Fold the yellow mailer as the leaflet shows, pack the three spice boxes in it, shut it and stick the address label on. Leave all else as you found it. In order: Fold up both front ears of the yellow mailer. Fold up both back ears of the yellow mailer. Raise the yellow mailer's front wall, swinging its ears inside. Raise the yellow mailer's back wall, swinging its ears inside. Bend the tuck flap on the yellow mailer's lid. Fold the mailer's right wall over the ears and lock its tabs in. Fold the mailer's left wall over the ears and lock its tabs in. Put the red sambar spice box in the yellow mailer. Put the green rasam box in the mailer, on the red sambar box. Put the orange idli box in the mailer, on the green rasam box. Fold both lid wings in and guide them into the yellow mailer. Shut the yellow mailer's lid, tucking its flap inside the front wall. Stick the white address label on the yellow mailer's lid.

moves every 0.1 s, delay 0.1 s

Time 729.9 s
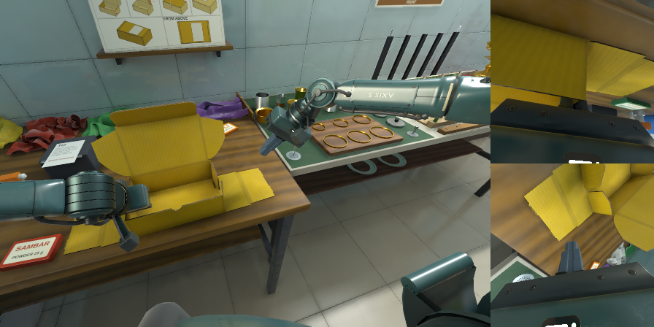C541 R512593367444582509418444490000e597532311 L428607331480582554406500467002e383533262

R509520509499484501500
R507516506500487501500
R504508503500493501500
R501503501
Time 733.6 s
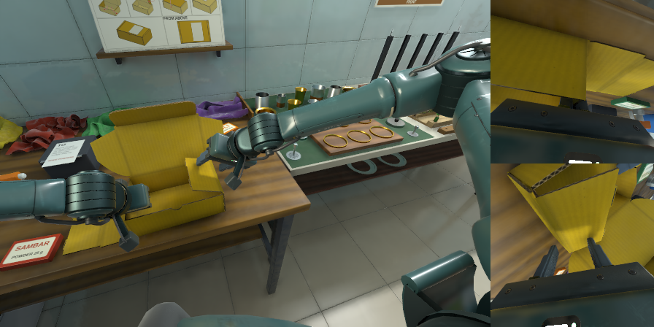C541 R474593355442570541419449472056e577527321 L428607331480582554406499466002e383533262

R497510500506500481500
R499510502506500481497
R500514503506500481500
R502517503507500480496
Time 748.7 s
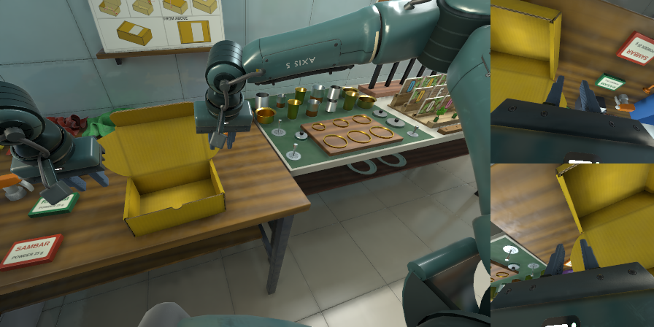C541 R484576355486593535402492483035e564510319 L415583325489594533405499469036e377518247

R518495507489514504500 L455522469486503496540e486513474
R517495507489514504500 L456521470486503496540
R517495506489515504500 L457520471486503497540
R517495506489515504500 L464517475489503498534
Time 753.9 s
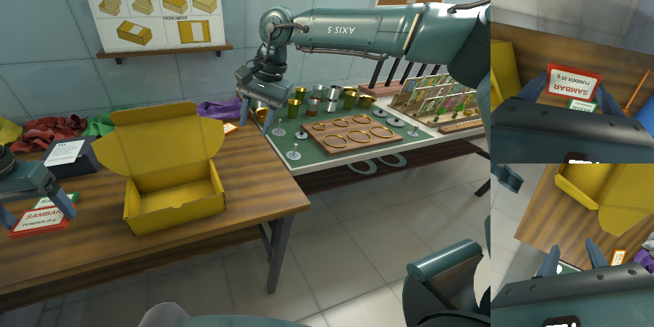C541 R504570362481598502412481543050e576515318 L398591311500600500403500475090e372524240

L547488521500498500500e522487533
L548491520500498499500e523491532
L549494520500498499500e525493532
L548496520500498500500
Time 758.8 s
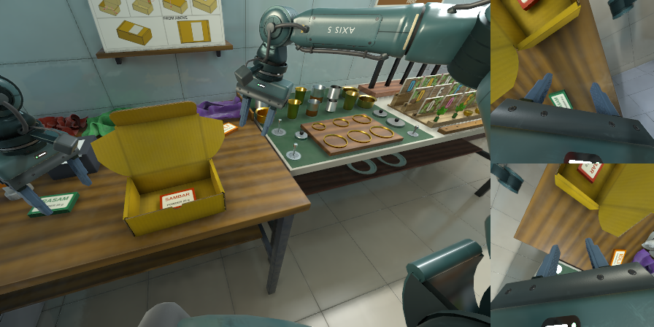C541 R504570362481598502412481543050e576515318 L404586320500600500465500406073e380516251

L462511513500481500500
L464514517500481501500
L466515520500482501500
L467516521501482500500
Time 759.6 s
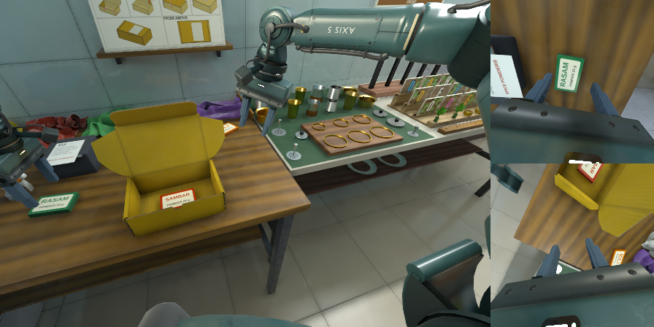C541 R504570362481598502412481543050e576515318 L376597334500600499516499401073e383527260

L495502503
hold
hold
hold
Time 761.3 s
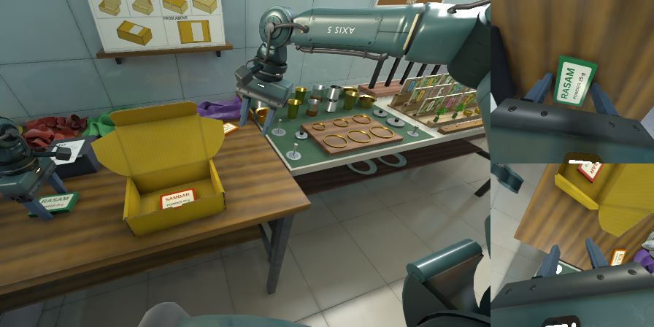C541 R504570362481598502412481543050e576515318 L374611335499600500519500402073e384535263

hold
L500500500500500500497
hold
L500500500500500500497
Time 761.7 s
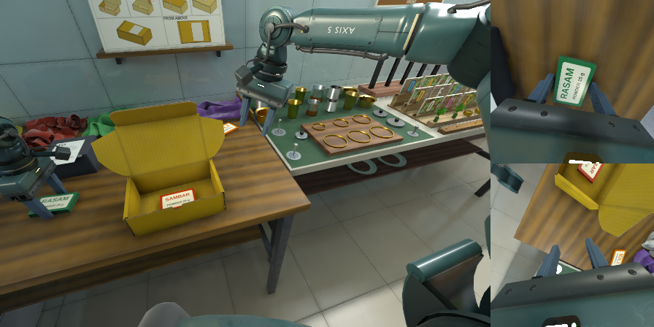C541 R504570362481598502412481543050e576515318 L374611335500600500519500402067e384535263

hold
L500500500500500500497
hold
L500500500500500500497
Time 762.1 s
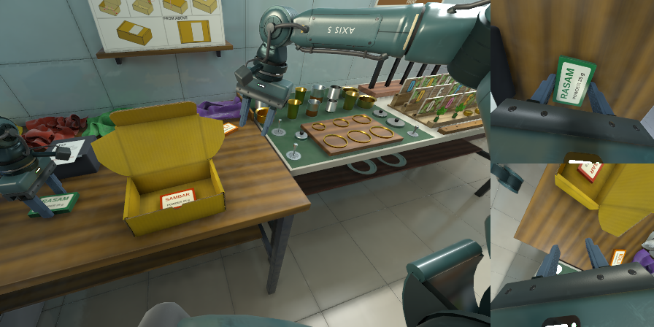C541 R504570362481598502412481543050e576515318 L374611335500600500519500402061e384535263

hold
hold
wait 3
L500489500
L501476499e500484497
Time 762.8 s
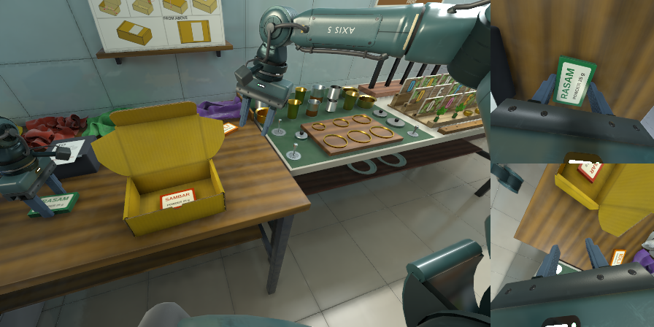C541 R504570362481598502412481543050e576515318 L374611335500600500519500402059e384535263

L509464497500499500500
L520461494
L532467490500498500500
L541474486500498500500
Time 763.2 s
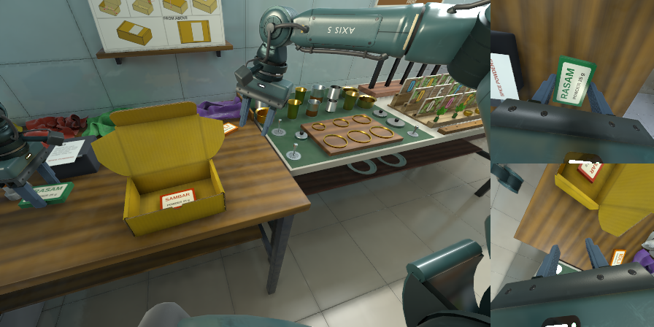C541 R504570362481598502412481543050e576515318 L378598333500600500520500402059e383526260

L544479485499497500500
L545479485
L546480486500498499500
L547481487500497499500e507481497
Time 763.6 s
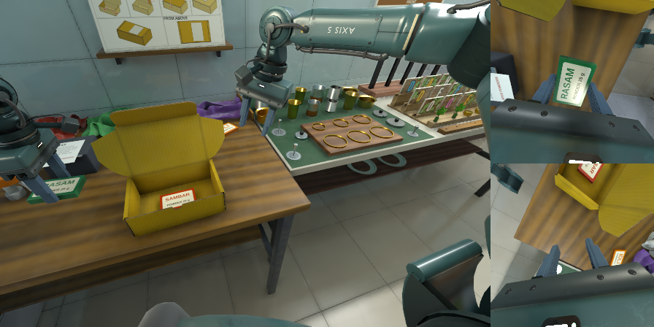C541 R504570362481598502412481543050e576515318 L396588328499600500523500403059e382518255

L548486490500497500500e512482504
L550491494500497500500e515485510
L551496499e519490516
L551500504499498499500e523493521
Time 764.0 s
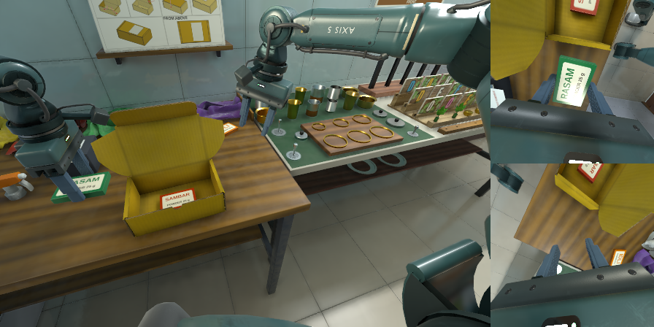C541 R504570362481598502412481543050e576515318 L416581323499600501527501404059e387510256

L550504511499497499500
L548507517500497500500
L546510522500498500500
L543510524500498500500
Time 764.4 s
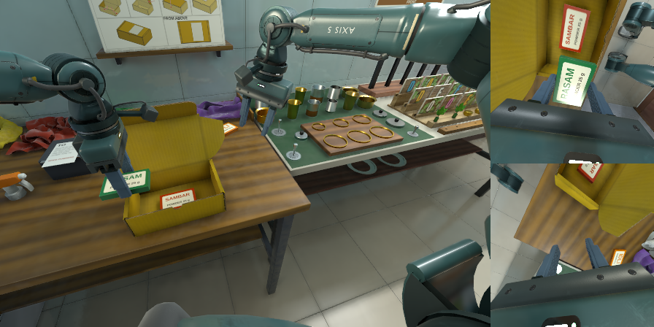C541 R504570362481598502412481543050e576515318 L438583327500600500531500405059e398509267

L535509521501498499500
L526507516
L513504509500499500500
L505501503
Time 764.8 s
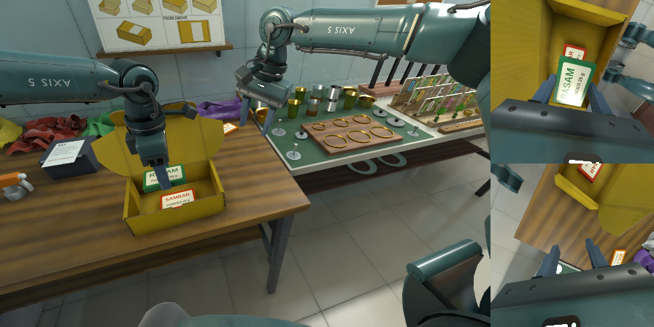C541 R504570362481598502412481543050e576515318 L453587336500600500533500406059e410513277

hold
hold
L499499500501500500500
hold
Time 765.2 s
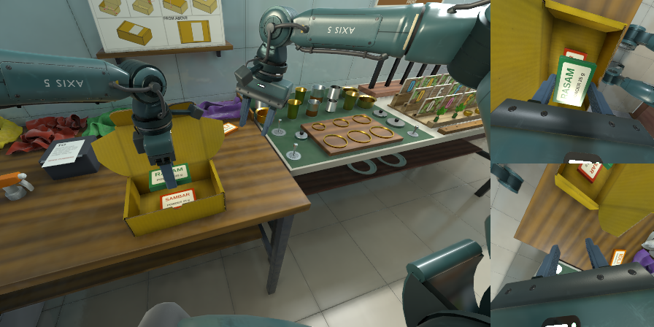C541 R504570362481598502412481543050e576515318 L454587337500600500534500406059e412514278

hold
L500507500
L500515500
L500523500e502508504
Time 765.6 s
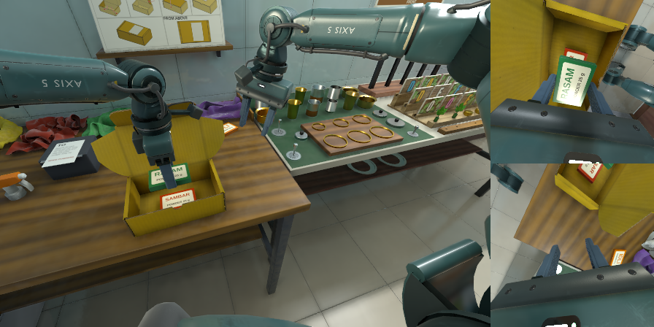C541 R504570362481598502412481543050e576515318 L454588337500600500534500406059e412514278

L500528500e502510505
L500530500e502513506
L500530500
L500523500
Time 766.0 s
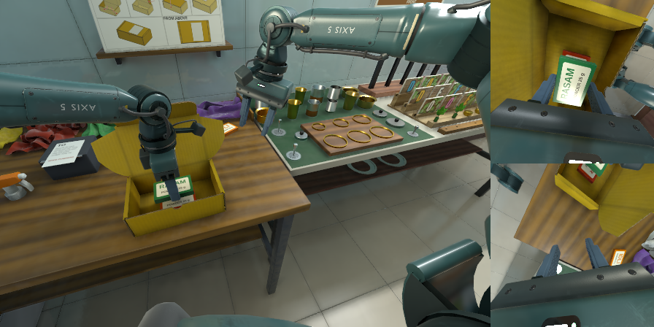C541 R504570362481598502412481543050e576515318 L454599337500600500534500406059e412518280

L500515500
L500508500
L500504500500500500514
hold
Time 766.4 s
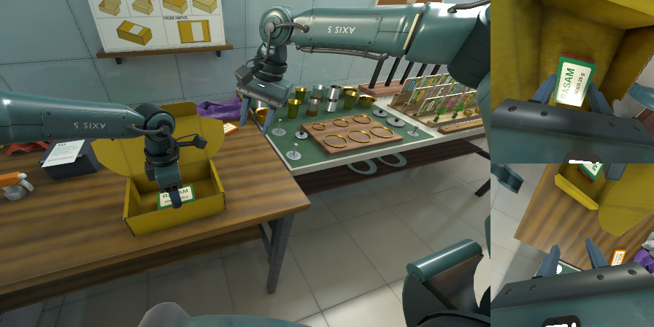C541 R504569362481598502412481543050e576515318 L454606337500600500534500406059e413522281

hold
hold
hold
hold
R498507507 L500487500
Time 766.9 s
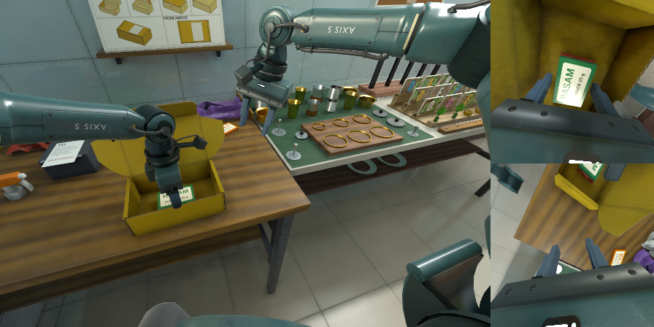C541 R504569362481598502412481543050e576515318 L454606337500600500534500406073e413522282

R495516516 L500473500
R492525525 L500458501
R490529531 L498450499
R490527528 L487451491501497498500
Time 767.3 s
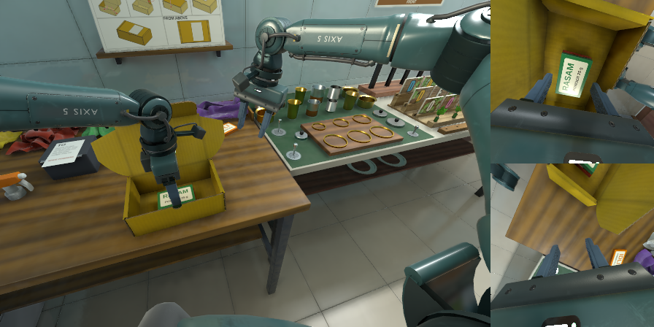C541 R502575368481598502412482543050e572518320 L454596337500600500534500406073e412517280

R493520521 L475459482502493496500e471474471
R496510511 L464467479503491495500
L458471481503490495500
L453475487503489495500
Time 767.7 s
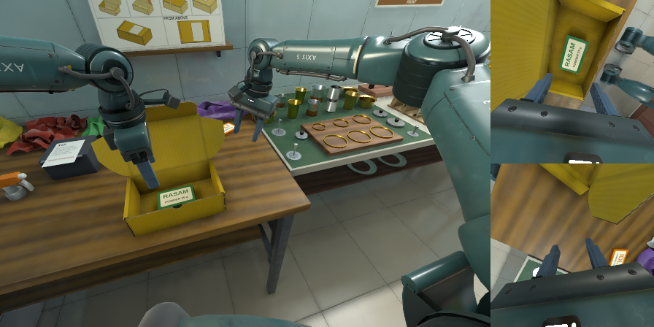C541 R499584377481598502412482543050e564524324 L445578331504600504541502409073e401507268

R500500500 L451476493503489495500
L450477498503489496500
L450478501503490496500e481500475
L458483503502492496500
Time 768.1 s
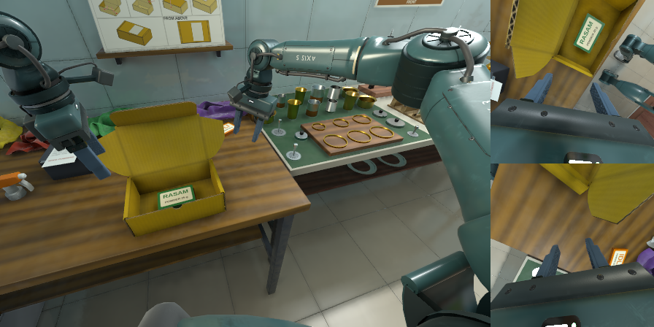C541 R499584377481598502412482543050e564524324 L424568327510599510556503417073e387506254

L468487502502493497500
L483493501
hold
hold
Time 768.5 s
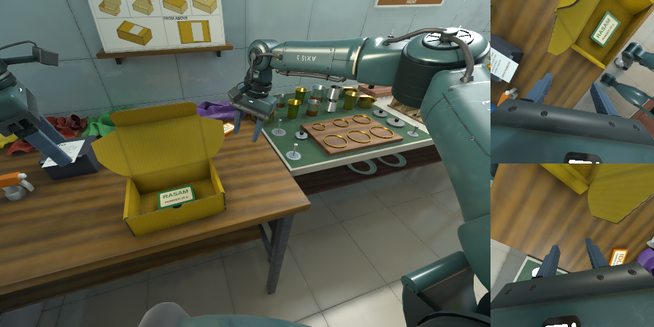C541 R499585377481598502412482543050e564524324 L410562328514598514564502423073e383507248

hold
B501500500
B508502500
B521505501
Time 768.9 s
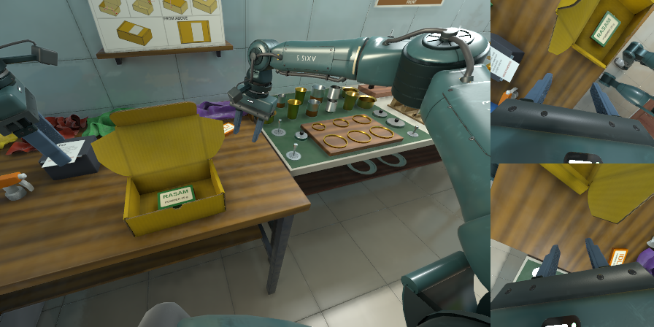C541 R499584377481598502412482543050e564524324 L410562328514598514563502423073e383507248

B536508502
B548511502
B556513502
B558513503
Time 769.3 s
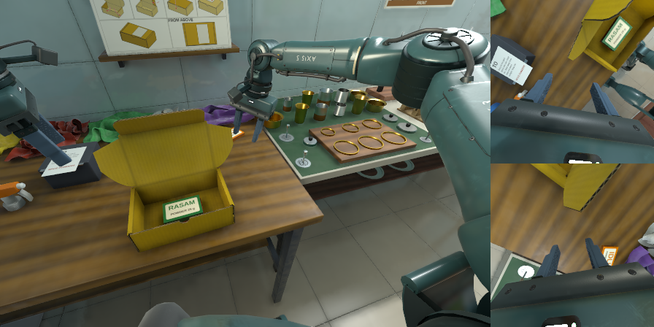C541 R499584377481598502412481543050e564524324 L410562328513598514563503423073e383507248

B556512503
B549511502
B538509501
B523506501
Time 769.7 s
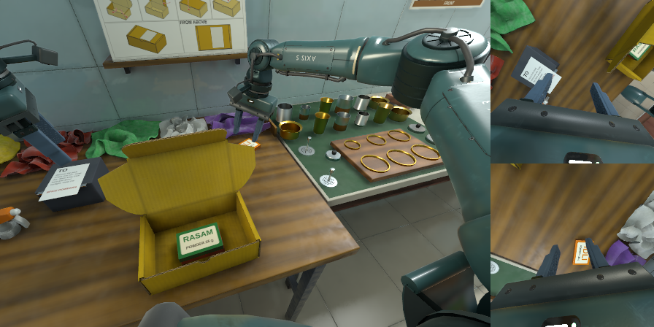C541 R499585377481598502412482543050e564524324 L410562328514598514563502423073e383507248

B509502501
hold
hold
hold
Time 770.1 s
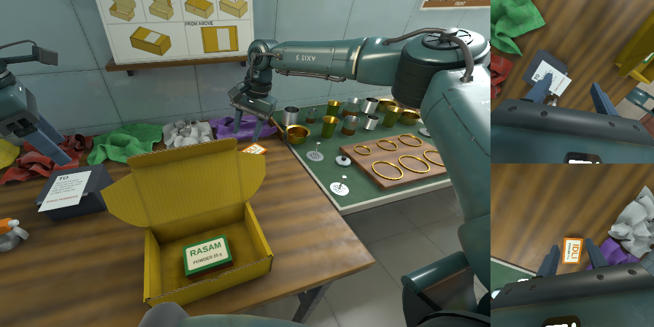C541 R499585377481598502412482543050e564524324 L410562328514598514563502423073e383507248

hold
hold
R500500501500500500524
R501500504501503498500
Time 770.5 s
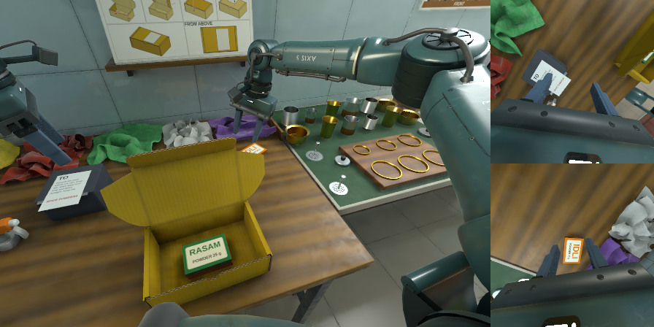C541 R499584377481598502412482543051e564524324 L410562328513598514563502423073e383507248

R503500508502506495500
R505500513503509492500
R506500516503511490500
R506500517504512490500
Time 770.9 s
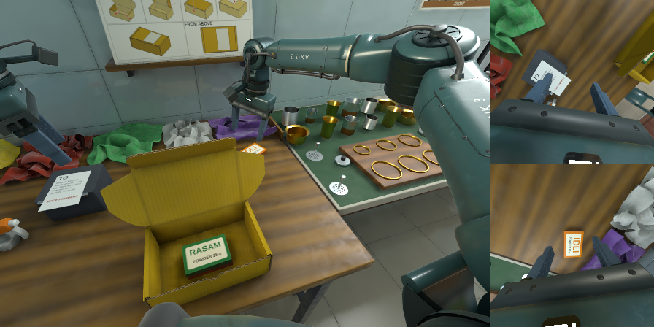C541 R501584381489599507415487551074e561523324 L410562328513598514563502423073e383507248

R506500518504512490500
R506501518504512490500
R506504517504512490500
R505515514503510491500
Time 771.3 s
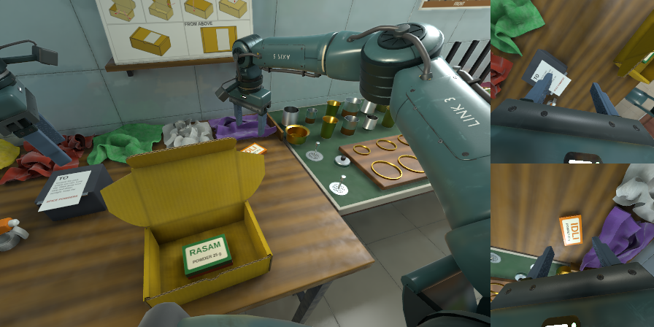C541 R503585388506599513424496565074e551523325 L410562328513598514563502423073e383507248

R504528510502507493500
R502532506501504496500
R501526502
R500515500
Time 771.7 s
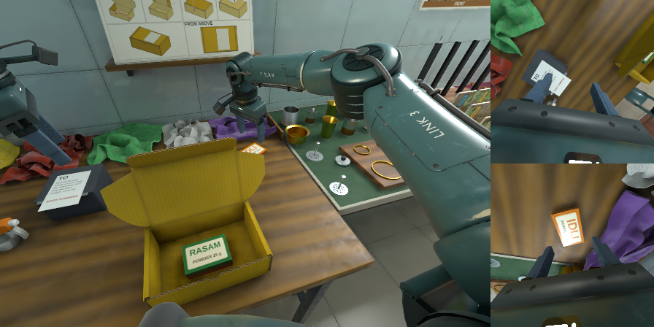C541 R505595392515598514431501572074e542529326 L410562328513598514563502423073e383507248

R500506500
hold
hold
hold
R500505500
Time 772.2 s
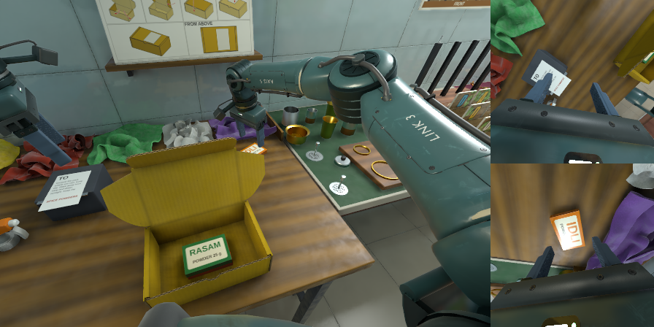C541 R505598392515598514431501572074e542531326 L410562328513598514563502423073e383507248

R501510500
R502516500
R502519501
R501521501
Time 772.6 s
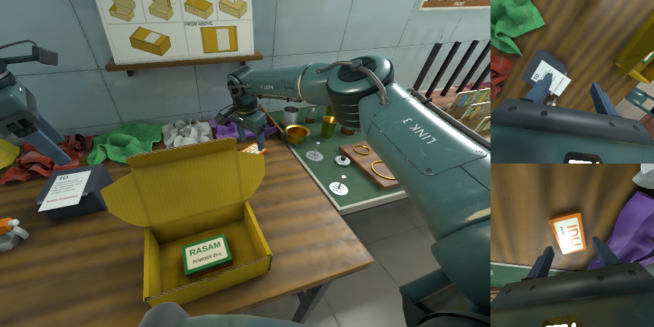C541 R505603392515598514430501572074e542533326 L410562328513598514563502423073e383507248

R501520500
R501515500
R500509500
R499504500
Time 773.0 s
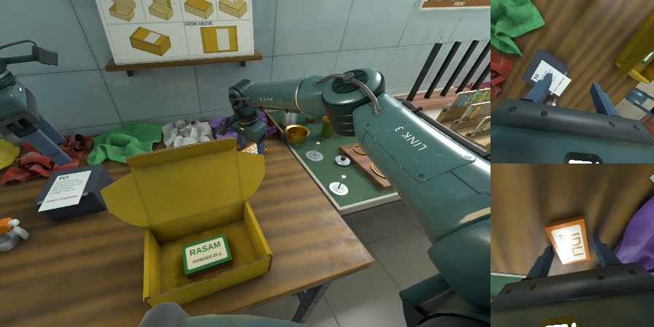C541 R506610392515598514430501572074e542537327 L410562328513598514563502423073e383507248

hold
hold
R501500500500500500497
R501500500500500500496
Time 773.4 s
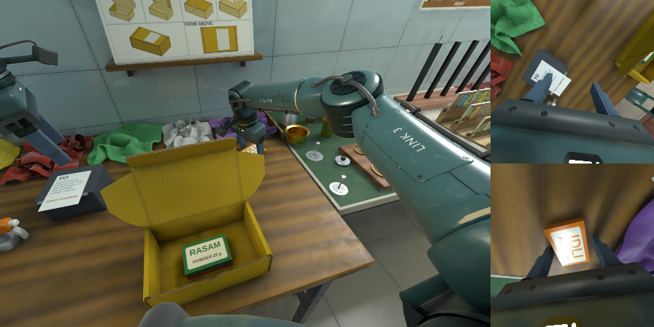C541 R505611392515598514430501572072e541538327 L410562328513598514563502423073e383507248

hold
R500500500500500500497
hold
R500500500500500500497
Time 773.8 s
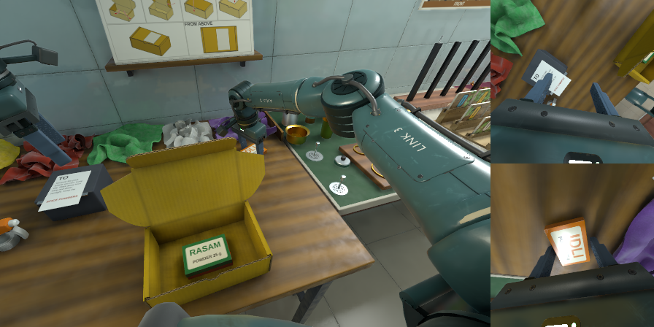C541 R506611392515598514430501572067e542538327 L410562328513598514563502423073e383507248

hold
R500500500500500500497
hold
R500500500500500501497
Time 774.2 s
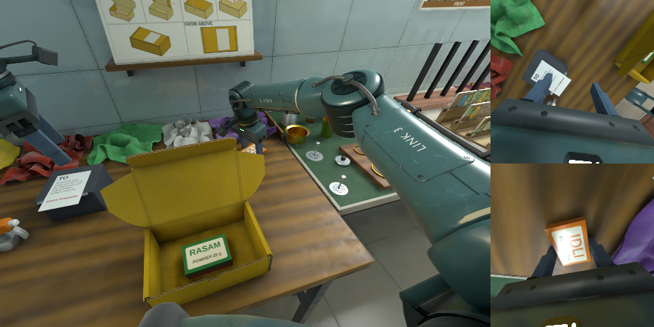C541 R506611392515598514430501572061e542538327 L410562328513598514563502423073e383507248

hold
R500500500500500500500
hold
hold
